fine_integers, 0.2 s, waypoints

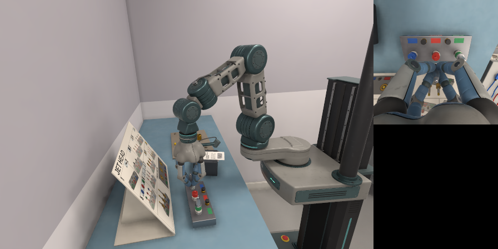R 502 141 119, 0 0 -100, 65 76 0, 9, tips 0 -13 157, 14 0 158, 0 14 158, -14 0 157. Base. Camera 521 764 568, -2 -94 -35, -100 5 -6
50240,14105,11927,10815,29457,13,869,0,-1335,15749,1400,0,15755,0,1434,15814,-1414,0,15669,0,0,0

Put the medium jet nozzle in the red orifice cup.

49327,14017,11017,10815,29456,15,0,0,-467,15291,193,0,15149,100,-14,15065,-444,0,15166,-3,2,-4
